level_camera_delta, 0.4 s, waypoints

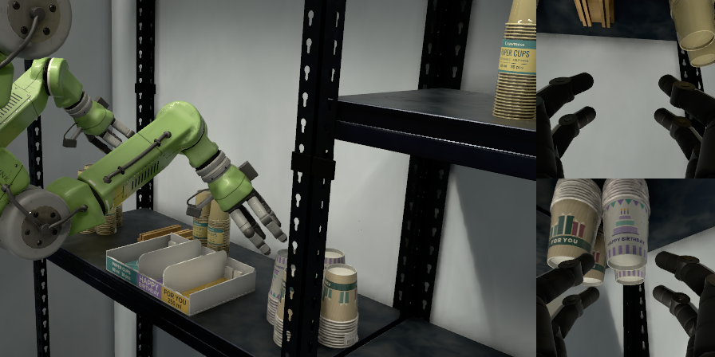R 23 373 1043, 64 76 8, -12 0 99, 54, tips 18 -35 147, 18 35 147, -18 35 147, -18 -35 147. L -331 309 1419, 47 70 55, -76 0 65, 59, tips 18 38 147, 18 -37 147, -18 -38 147, -18 38 147. Base. Camera 1215, 1 25 97, 100 -5 0

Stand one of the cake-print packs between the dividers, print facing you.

R536521505495499542499t500500500i500500500m500500500r500500500 L500500500500500500501t500500500i500500500m500500500r500500500 B500500500
